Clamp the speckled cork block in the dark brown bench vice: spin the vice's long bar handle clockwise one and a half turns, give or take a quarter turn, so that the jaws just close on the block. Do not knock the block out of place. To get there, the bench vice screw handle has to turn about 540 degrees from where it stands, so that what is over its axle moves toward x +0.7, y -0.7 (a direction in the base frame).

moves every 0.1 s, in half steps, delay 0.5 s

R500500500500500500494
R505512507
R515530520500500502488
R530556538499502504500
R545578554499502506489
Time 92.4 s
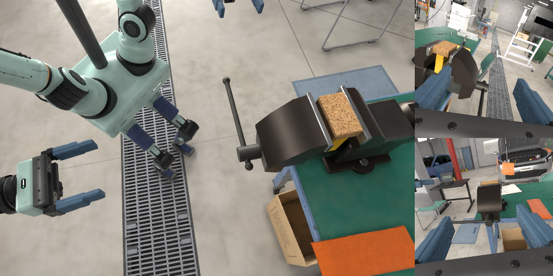C564 R439607292594507533533499406094e367575340 L513609395524507403404486476094e433571464

R555594564499502506500
R562604571499502506488
R566608573499504506500
R568610574497504507489
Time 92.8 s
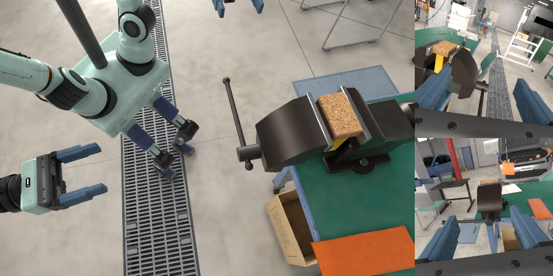C564 R440610293594507533533499406077e367575340 L513609395524507403404486476094e433571464

R571608576497504509500
R573606576497504509489
R575604575499502508500
R579602575499504508488
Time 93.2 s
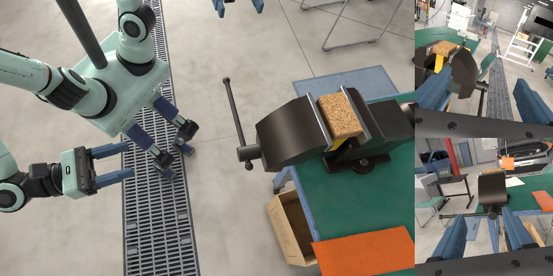C564 R449625303594510531532499405054e367575340 L513609395524507403404486476094e433571464

R582600572499504508500
R586598573497504509489
R590594571497504509500
R594590572497502509492
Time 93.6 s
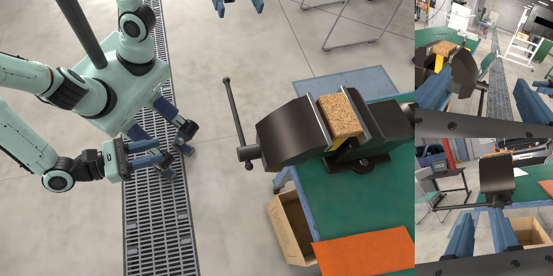C564 R461642315595514529529499404032e372576336 L513609395524507403404486476094e433571464

R600582569499504506500
R606576568499504506500
R611566562499504506500
R614554557499504506500
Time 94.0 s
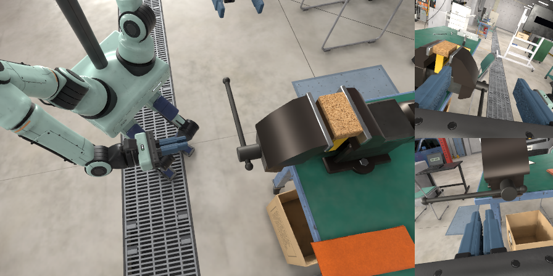C564 R474658327594518527528500404007e384581329 L513609395524507403404486476094e433571464

R608540546
R597524537499502504500
R583512525
R570502519
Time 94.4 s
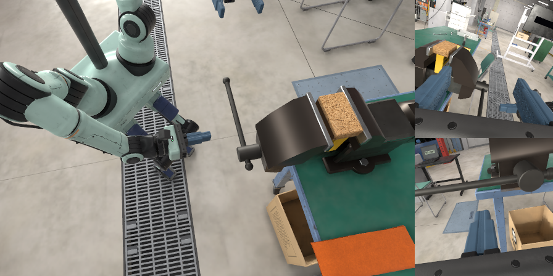C564 R490671338594522526526500404000e401589324 L513609395524507403404486475094e433571464

R551500512
hold
hold
hold
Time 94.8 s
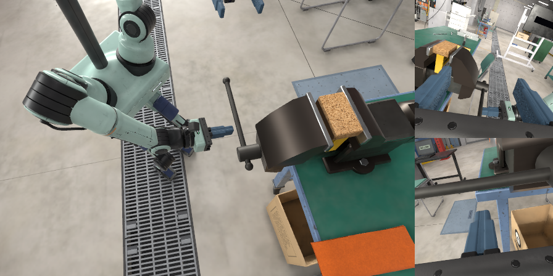C564 R505678345594525525525500403000e416597325 L513609395524507403404486476094e433571464

hold
R501478504500500498500
R499454508501500496500
R500424510501500494500
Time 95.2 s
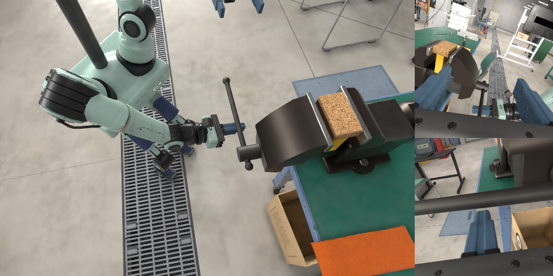C564 R515679347593526524525500403000e421600327 L513609395524507403404486476094e433571464

R499406506503500491500
R504384487502500490500
R509362468502502486500
R513362441502504488500
R517372416502508488500
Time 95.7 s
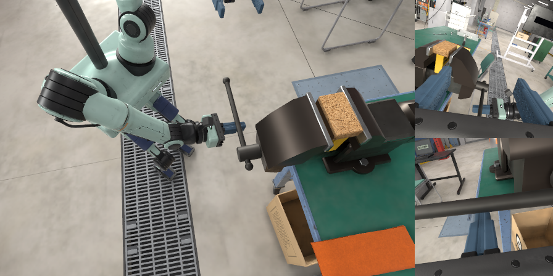C564 R515676348594525524525500403000e420598327 L513609395524507403404486476094e433571464

R523396389501510492500
R526420368501512492500
R528454354499514496500
R529484348500514498500
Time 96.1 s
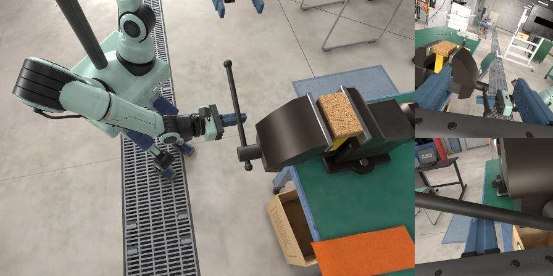C564 R515661347595521524525501403000e412591329 L513609395524507403404486476094e433571464

R529520348500514502500
R527550352499514504500
R526582366499514506500
R522606383497512509500
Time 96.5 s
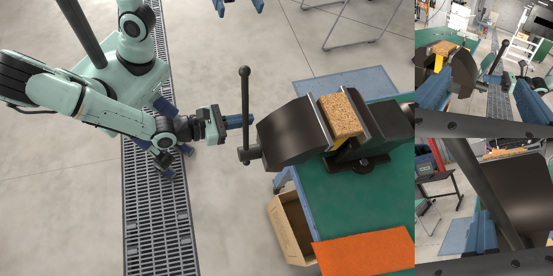C564 R518644335596516521522500402000e404587329 L513609395524507403404486476094e433571464

R516628408500510510500
R510642434498506512500
R503652467498504514500
R498654498498502514500e546570483
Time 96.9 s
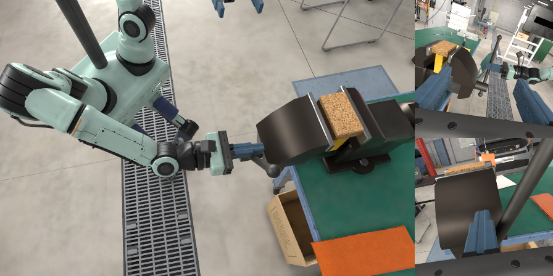C564 R522642310598515514514500401000e406592324 L513609395524507403404486476094e433571464

R493648531500498512500
R489640560500496512500
R484622590500492510500
R481604610499490508500
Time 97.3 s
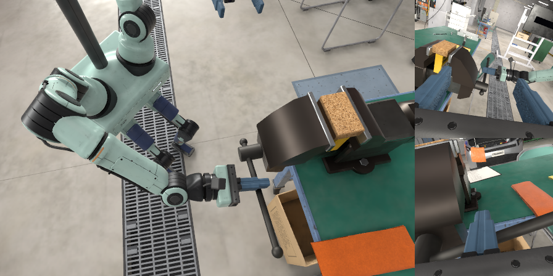C564 R526659294598519509509500400000e415604317 L513609395524507403404486476094e433571464

R478574631499488506500
R476548643499488504500
R475514652498486502500
R478484655500486500500
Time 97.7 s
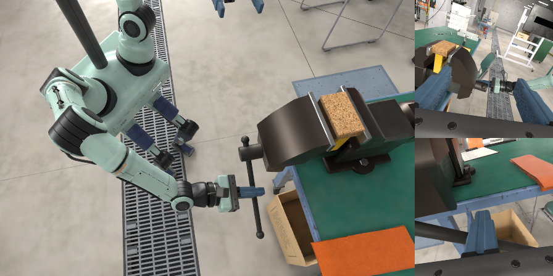C564 R525680295596525509509500400000e421614315 L513609395524507403404486476094e433571464

R479450647501486496500
R481422639501486494500
R486394620503488491500
R491372599502490490500
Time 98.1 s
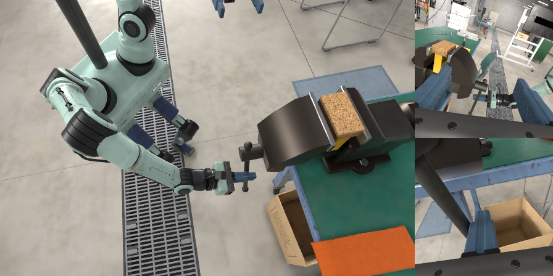C564 R522696314594530514514500401000e425617316 L513609395524507403404486476094e433571464

R497354569502492488500
R501344542502494486500
R506340509504498485500
R511340478504500485500
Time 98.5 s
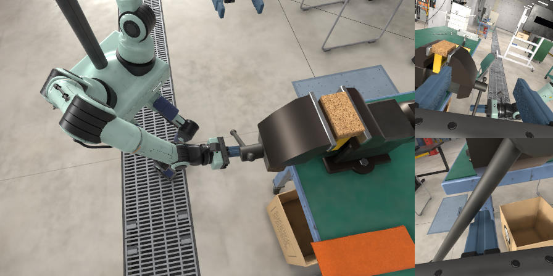C564 R518692335594529520520500402000e425610321 L513609395524507403404486476094e433571464

R518348447502504486500
R521362418502506486500
R527388388500510488500
R528412370500512490500
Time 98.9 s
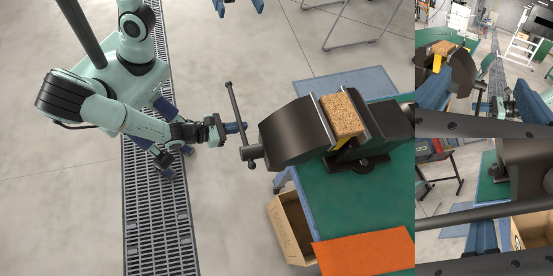C564 R516673347594524524524500403000e418597327 L513609395524507403404486476094e433571464

R530446354501514494500
R529476348500514498500
R527514350500514502500
R528544356499512504500
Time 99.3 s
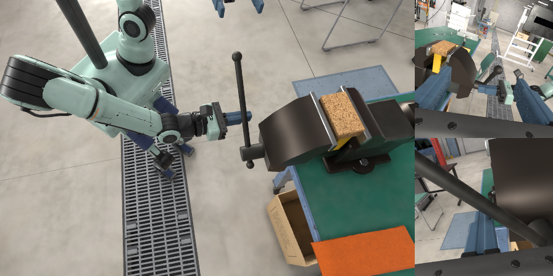C564 R518653343595519523523501403000e407589328 L513609395524507403404486476094e433571464

R524576369499512506500
R520598385499510506500
R515616413499508508500
R509618440499506508500
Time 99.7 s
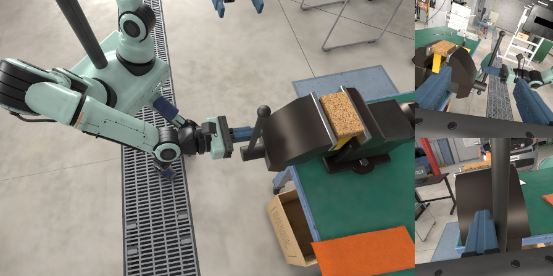C564 R522641320598514516517500401000e405590325 L513609395524507403404486476094e433571464

R505604467497504509500e536554484
R501582482499504508500
R501550494499502504500
hold
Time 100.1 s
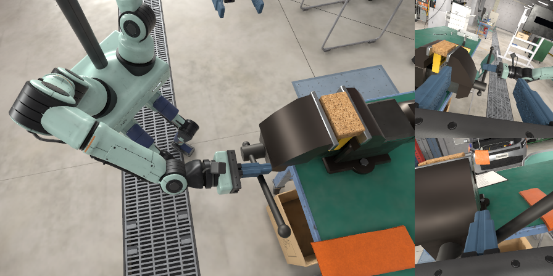C564 R526650300598517511511500401000e411599319 L513609395524507403404486476094e433571464

hold
hold
hold
R483494497
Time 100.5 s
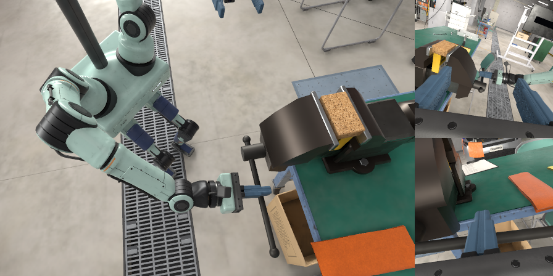C564 R527667292597522508508500400000e417609315 L513609395524507403404486476094e433571464

R464486491
R435478488
R417470485500500500530
R402468483
R394468480500500500540
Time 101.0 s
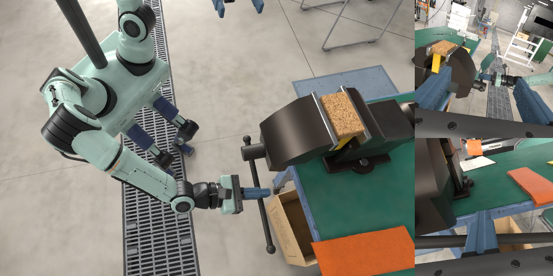C564 R528670292597523508508500400000e418611315 L513609395524507403404486476094e433571464

R392470481500498500540
R396472480500498500540
R410478484500498500524
R429482489
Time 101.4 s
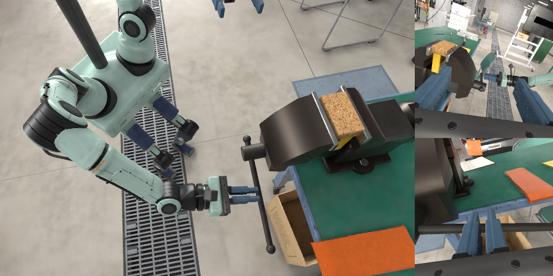C564 R518667290597523507507500400026e413606314 L513609395524507403404486476094e433571464

R456490493
hold
R494498499
hold
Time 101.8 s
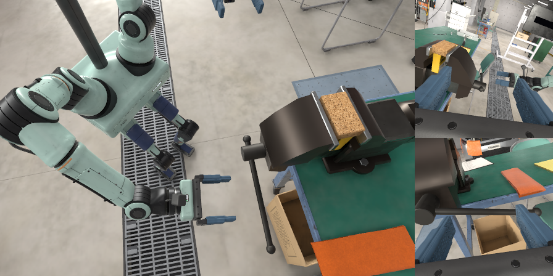C564 R500662287597523507508500400094e402598315 L513609395524507403404486476094e433571464

hold
hold
R500500500
hold
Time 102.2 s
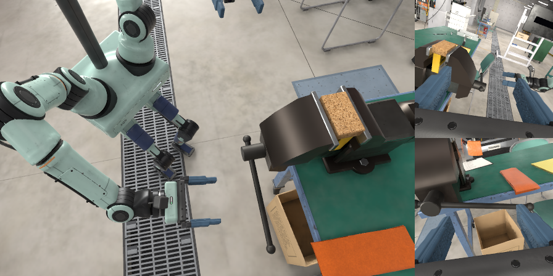C564 R493660285597523508508500400094e397594316 L513609395524507403404486476094e433571464

hold
hold
hold
hold
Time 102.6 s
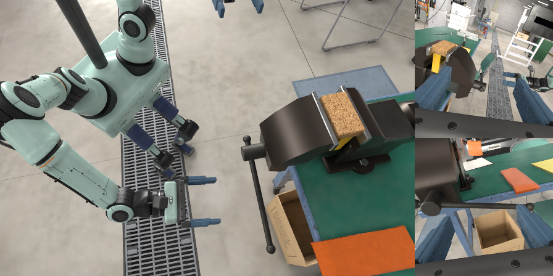C564 R493660286597523508508500400094e397594316 L513609395524507403404486476094e433571464

hold
hold
hold
hold
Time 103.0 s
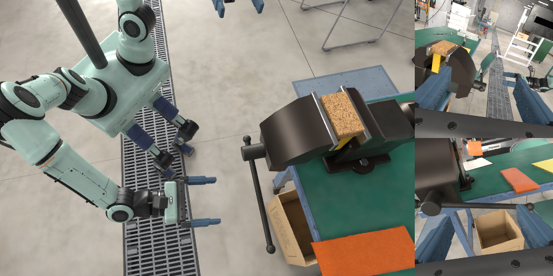C564 R493660286597523508508500400094e397594316 L513609395524507403404486476094e433571464

done
